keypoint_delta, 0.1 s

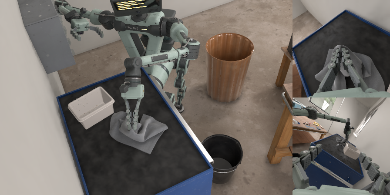R -366 824 1230, 56 7 -83, -77 -33 -55, 116. L -150 895 706, -9 71 -70, -99 0 13, 4. Camera 1947, -8 72 69, 99 11 0

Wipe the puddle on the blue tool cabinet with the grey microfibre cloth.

R500500500 L502534494504498498496498499
